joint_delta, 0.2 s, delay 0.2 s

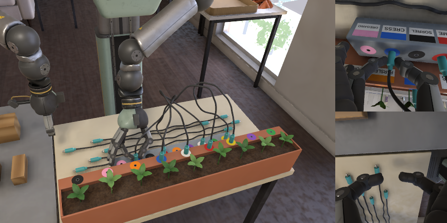R joints 83 66 -97 111 -79 -8 -46, 448 -364 84, 0 -1 -100, -100 0 0, 24, tips 0 -22 129, 23 103 129, 0 20 131, -23 102 129. L joints 90 -11 -119 68 -53 -21 78, 640 -134 79, 54 -9 -84, 6 100 -6, 8, tips 0 14 143, 23 -77 145, 0 -12 146, -23 -77 145. Torso joints 747. Base. Camera 1162 -278 711, -70 32 -64, 36 93 7

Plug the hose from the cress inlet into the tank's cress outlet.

R501502501503499500502501t500500500i500500500m500501500r500499500 L506504507511491500504503t500503500i500499500m500497500r500500500 B500500500
